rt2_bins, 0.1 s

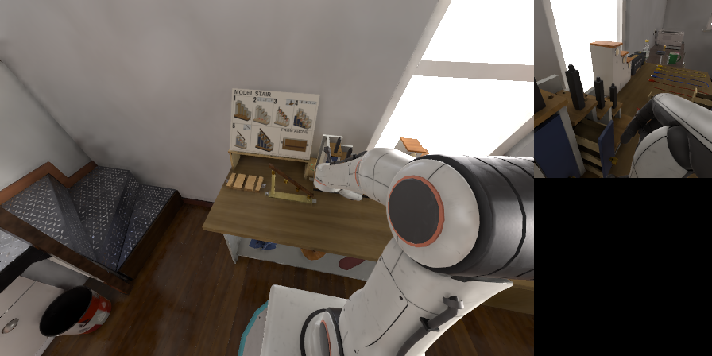R 624 -66 111, 54 6 -84, 13 -99 1, 36, tips 21 27 177, 21 106 178, 9 63 99, -14 58 86, -31 57 78. Base. Camera 20 170 718, 69 13 -71, 18 -98 0

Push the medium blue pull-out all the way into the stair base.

0 128 136 128 128 128 128 187 128 128 128 128 128 128 127 128 129 128 128 129 128 128 128 128 128 128
